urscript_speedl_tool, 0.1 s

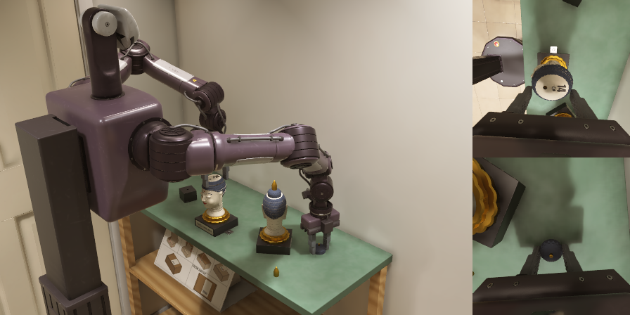R 225 935 1383, 0 100 0, 89 0 45, 40. L -91 768 1538, 0 100 0, 76 0 65, 71. Base. Camera 948, -1 41 91, 100 3 0

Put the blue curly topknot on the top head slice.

speedl(in_tool([0.003, 0.003, 0.000, 0.00, 0.00, 0.00]), a=5) # right
rq_move(169) # right
speedl(in_tool([-0.004, -0.001, 0.003, -0.04, 0.00, 0.00]), a=5) # left
rq_move(94) # left
set_base([0.000, 0.000, 0.00])
